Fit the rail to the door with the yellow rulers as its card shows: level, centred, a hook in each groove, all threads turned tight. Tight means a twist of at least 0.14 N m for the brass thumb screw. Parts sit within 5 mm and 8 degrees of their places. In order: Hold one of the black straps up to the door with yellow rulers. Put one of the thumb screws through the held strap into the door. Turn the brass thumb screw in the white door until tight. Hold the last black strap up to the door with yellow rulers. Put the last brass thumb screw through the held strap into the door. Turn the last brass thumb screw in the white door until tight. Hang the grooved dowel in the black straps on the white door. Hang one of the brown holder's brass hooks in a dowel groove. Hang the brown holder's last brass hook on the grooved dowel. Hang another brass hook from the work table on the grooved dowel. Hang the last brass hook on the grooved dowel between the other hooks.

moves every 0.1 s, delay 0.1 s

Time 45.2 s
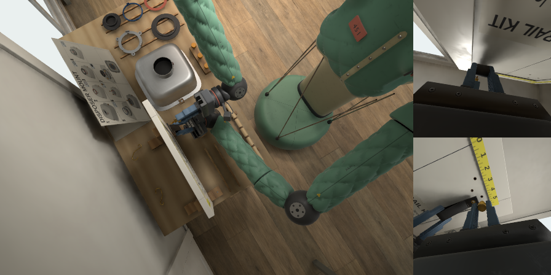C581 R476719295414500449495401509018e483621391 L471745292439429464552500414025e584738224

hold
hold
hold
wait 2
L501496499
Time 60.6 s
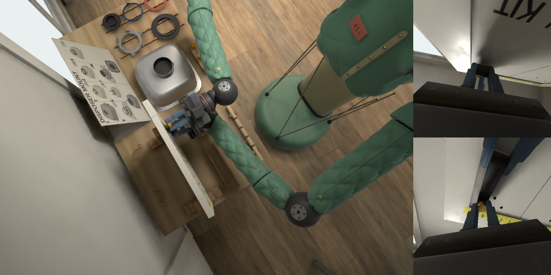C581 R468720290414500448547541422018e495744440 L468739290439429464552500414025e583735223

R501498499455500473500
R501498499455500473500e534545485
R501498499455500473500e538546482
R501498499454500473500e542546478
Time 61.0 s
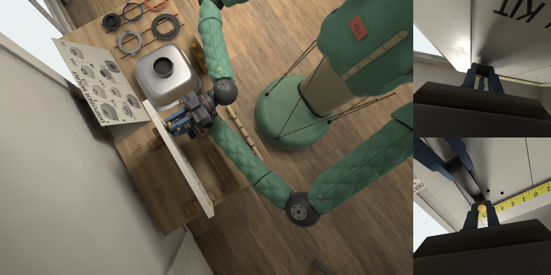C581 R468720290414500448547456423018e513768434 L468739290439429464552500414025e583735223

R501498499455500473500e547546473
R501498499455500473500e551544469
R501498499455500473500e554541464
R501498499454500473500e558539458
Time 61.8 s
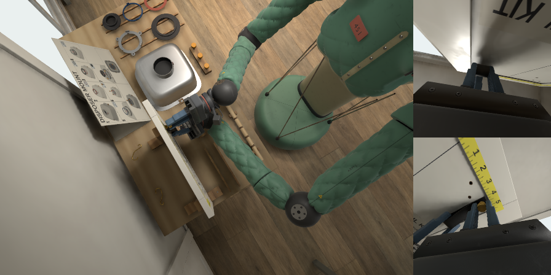C581 R468720290414500448478409536018e562800403 L468739290440429464552500414025e583735224

R501498499490501494500
R501498500
hold
R501498500501500501510
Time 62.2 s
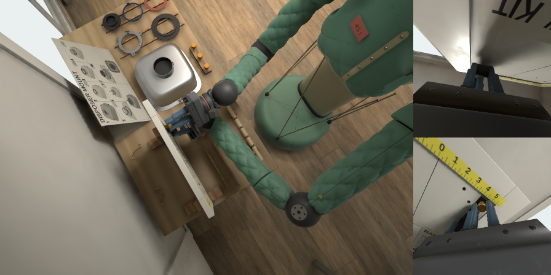C581 R468720290414500449470419551018e567802399 L468739290439429464551500414025e583735224

R501498499501500501509e492498502
Re492498501
hold
R502499500504500502500
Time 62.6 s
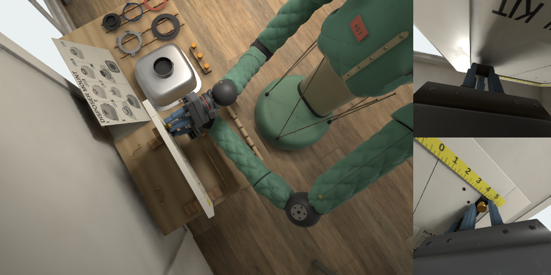C581 R468720290414500449470419550027e565801399 L468739290439429464552500414025e583735223

R502498500519500511500e469491522
R502498500535500521500e444480542
R501498501544500526500
R501499502546499527500e432465547
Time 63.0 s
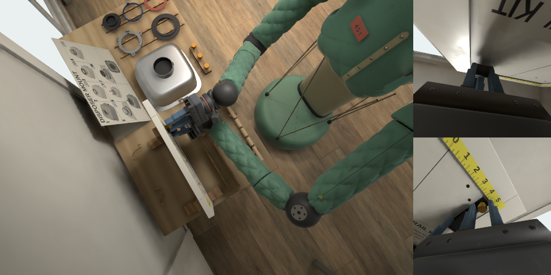C581 R468719290414500449484405527027e554798408 L468739290439429464551499414025e583735223

R501499500546499527500e433460543
R501498500545500527500e438456536
R502498499547500527500e441452531
R503498499546500526500
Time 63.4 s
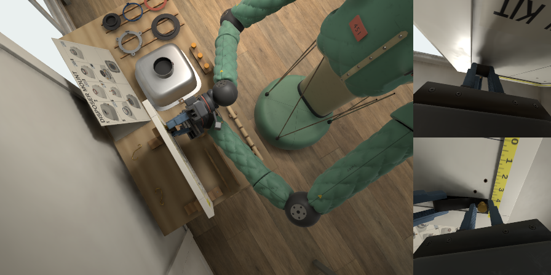C581 R468720290414499449528415455027e522777429 L468739290439429464552500414025e583735223

R502498500545500527500e452452521
R502498500545499527500
R501498500546500527500e459450514
R502498499546500526500
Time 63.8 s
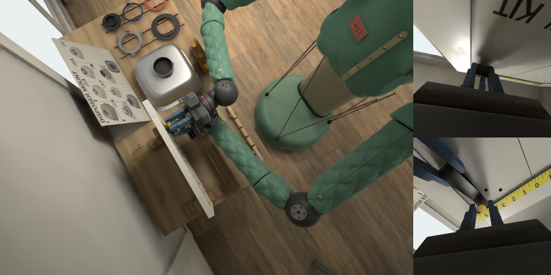C581 R468720290414499449549468419027e508762436 L468739290439429464552500414025e583735223

R502498499546500526500e468454506
R502499499546500526500
R501498499545500527500e474456502
R502498499545499526500
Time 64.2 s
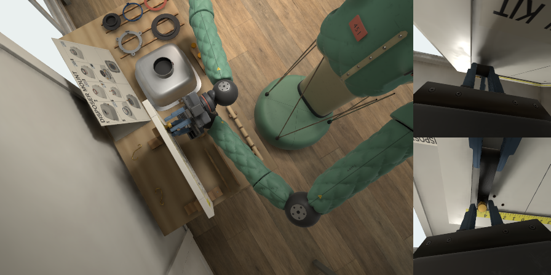C581 R468720290414500449544552426027e492738440 L468739290440429464552500414025e583735223

R502498500546500527500e478457499
R502499500546500527500
R502498499546500527500e482460495
R502498499546500527500
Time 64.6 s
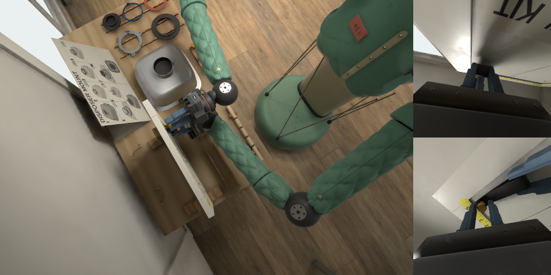C581 R468720290414499449517594471027e485725440 L468739290439429464552500414025e583735223

R502498499546500527500e484460493
R502499500546500527500
R502498500545500526500e488461490
R502498499545500526500
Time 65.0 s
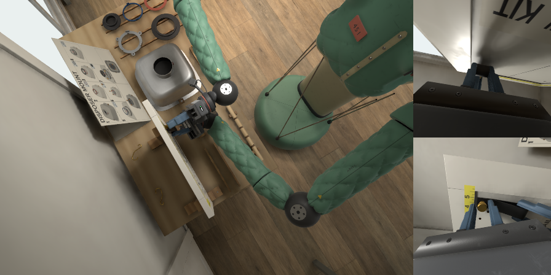C581 R468720290414500449474586543027e477704437 L468739290439429464552500414025e583735223

R502497499546500527500e490460486
R502499500545500527500
R501498500546500528500e492458485
R502499500546500527500
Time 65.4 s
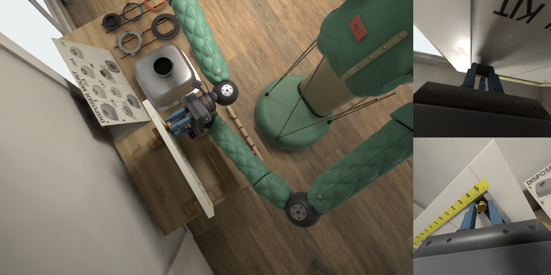C581 R468720290414500449450526583027e473687432 L468739290440429464552500414025e583735223

R502498499546501526500e494456480
R502498499545501526500
R502498499545500527500e498454475
R502498499546500527500
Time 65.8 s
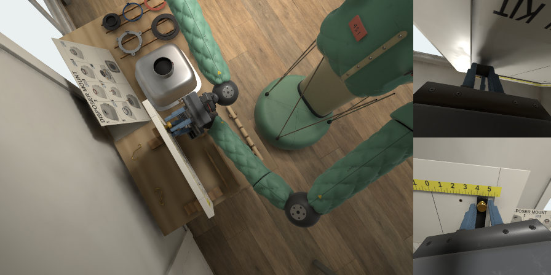C581 R468720290414500449456450575027e472667424 L468739290440429464552500414025e583735223

R502498500546500527500
R502498500547500527500e505450468
R502498500546500527500
R502498499545501527500e511449458
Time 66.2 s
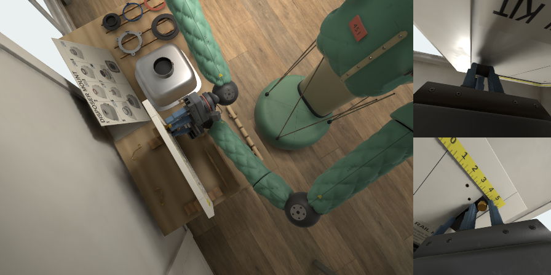C581 R468720290414500448482406530027e473651415 L468739290440429464552500414025e583735223

R502499499546501527500
R502498499542501525500
R502498500528500516500
hold
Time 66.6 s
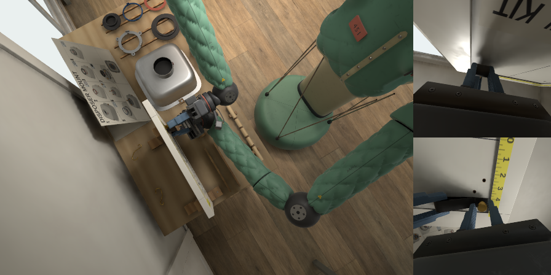C581 R468719290414499448521408467027e479629398 L468739290440429464552500414025e583735223

R501499501501501500500
R501499501500501500473
hold
hold
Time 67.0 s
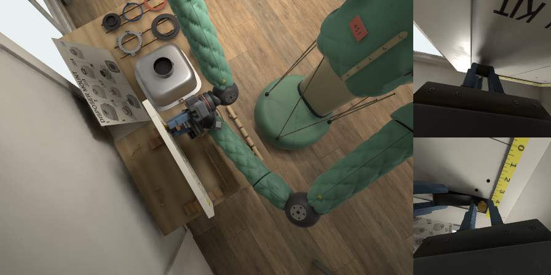C581 R468719291414500449525412459027e481626395 L468739290439429464551499414025e583735223

hold
hold
hold
R502499499481500489500
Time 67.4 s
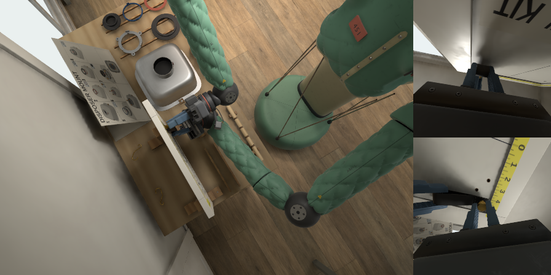C581 R468719291414500449525412459018e481626395 L468739290439429464552500414025e583735223

R502499499462500477500
R502499499454499472500e482558541
R502499499455499473500
R502498498454500473500
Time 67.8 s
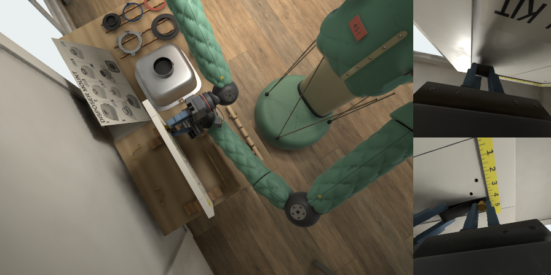C581 R468720291414500449495400508018e475640408 L468739290440429464552500414025e583735223

R502498498454500473500e492556532
R502498498454500473500
R502498498454500472500e499553523
R502498499454500473500 Le496501504
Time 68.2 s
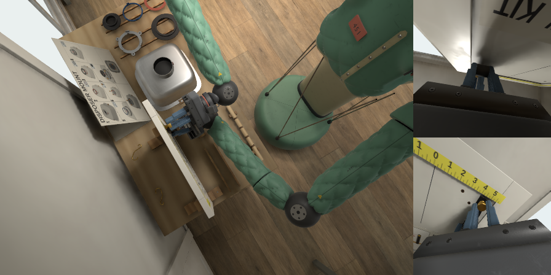C581 R468720291414500449461436566018e472663422 L468739290439429464551499414025e583735223

R502497499454500473500
R502497499454500473500
R502497499455500474500e506545513
R501497499454500473500
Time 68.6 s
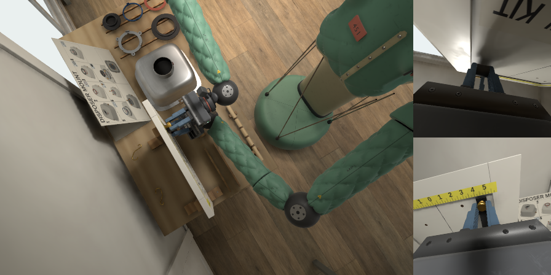C581 R468720290414501449450519584018e474688432 L468739290439429464552499414025e583735223

R501497499455500474500e508541512
R501497499454500473500
R501497500454501473500e510540508
R501498500453501473500
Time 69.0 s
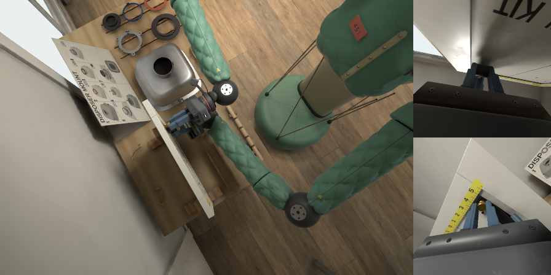C581 R468720290414501448471582550018e477705437 L468739290439429464552500414025e583735223

R501498500454501473500e513541504
R501498500454500473500
R501498500454500473500e515539503
R501498500454500473500
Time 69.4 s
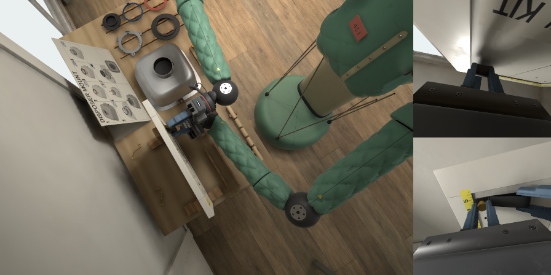C581 R468720290414500448509599486018e483722440 L468739290439429464552500414025e583735223

R501498500454500473500e518540500
R501499500454500472500
R501499500454500472500e522541497
R501499500454500472500
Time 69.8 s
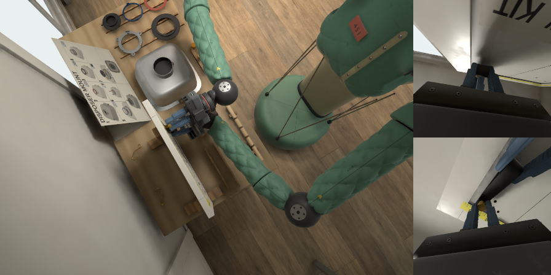C581 R468719290414500448542558430018e492739440 L468739290439429464552500414025e583735223

R501499499455500473500e526543493
R501499499455500473500e528543490
R501499499455500473500
R501499499454500472500e536547484
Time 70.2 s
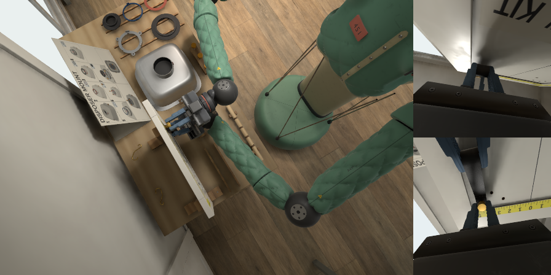C581 R468719290414500448552495415018e501753439 L468739290439429464551500414025e583735223

R501499499454500472500e538546481
R501499499455500473500e541545478
R501499499454500472500e547547473
R501499499454500472500e551545468
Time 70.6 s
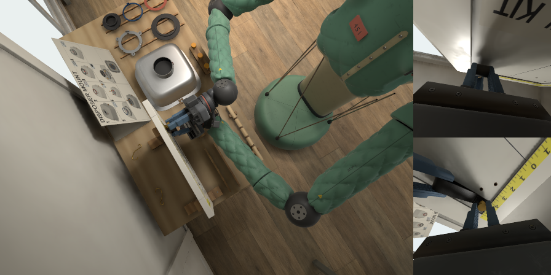C581 R468719290414499448535426443018e517773432 L468739290439429464551500414025e583735223

R501499498454500472500e555543462
R502499498455500473500e559540457
R502498498455500473500e562535452
R502498498455500473500e562529448
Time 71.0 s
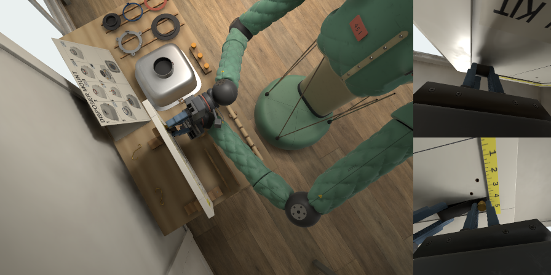C581 R468720290414500449498400504018e541791418 L468739290439429464551500414025e583735223

R501498499457500474500
R501498499473500484500e538512463
R501498499491501494500
hold
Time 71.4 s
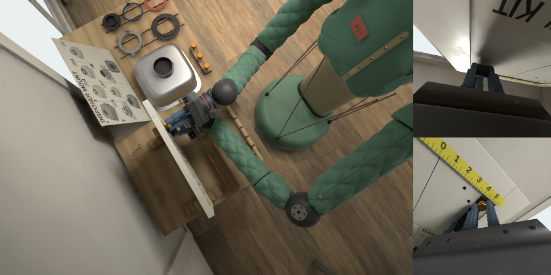C581 R468720290414500449470419550018e565801400 L468739290439429464551500414025e582735224

hold
R501498499501500501510
R501498499501500501509
hold
